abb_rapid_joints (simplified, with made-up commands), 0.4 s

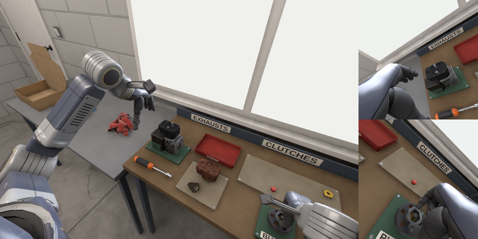R joints 58 79 -107 122 33 -76 85, 436 -197 922, 0 -1 -100, 98 -18 0, 20, tips 15 23 124, 15 71 125, 7 45 66, -10 41 59, -22 41 53. L joints 57 76 -50 99 60 -98 25, 517 304 1126, 0 0 -100, -100 0 0, 96, tips 15 12 123, 21 -106 124, 4 -106 125, -13 -107 122, -28 -104 102. Torso joints 600. Base. Camera 115 30 1474, 75 27 -61, 34 -94 0
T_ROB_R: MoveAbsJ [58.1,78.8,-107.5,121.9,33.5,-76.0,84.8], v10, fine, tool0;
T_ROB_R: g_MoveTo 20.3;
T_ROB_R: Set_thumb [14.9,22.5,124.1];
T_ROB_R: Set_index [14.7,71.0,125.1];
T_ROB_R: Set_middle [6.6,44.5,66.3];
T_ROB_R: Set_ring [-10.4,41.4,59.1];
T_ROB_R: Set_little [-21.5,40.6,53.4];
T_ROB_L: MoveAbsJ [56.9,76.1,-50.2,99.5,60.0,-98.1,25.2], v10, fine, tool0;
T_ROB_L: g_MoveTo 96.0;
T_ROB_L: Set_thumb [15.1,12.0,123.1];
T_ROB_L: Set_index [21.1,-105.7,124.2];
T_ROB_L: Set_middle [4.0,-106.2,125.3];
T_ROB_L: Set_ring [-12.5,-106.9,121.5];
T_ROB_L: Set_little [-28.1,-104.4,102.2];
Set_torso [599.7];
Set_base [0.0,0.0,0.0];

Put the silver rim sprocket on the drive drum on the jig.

T_ROB_R: MoveAbsJ [58.0,77.6,-108.9,121.3,31.6,-75.5,85.2], v30, fine, tool0;
T_ROB_R: g_MoveTo 4.8;
T_ROB_R: Set_thumb [15.2,28.7,123.2];
T_ROB_R: Set_index [15.9,65.9,124.4];
T_ROB_R: Set_middle [6.6,44.6,66.2];
T_ROB_R: Set_ring [-10.6,41.7,58.8];
T_ROB_R: Set_little [-21.1,40.5,53.4];
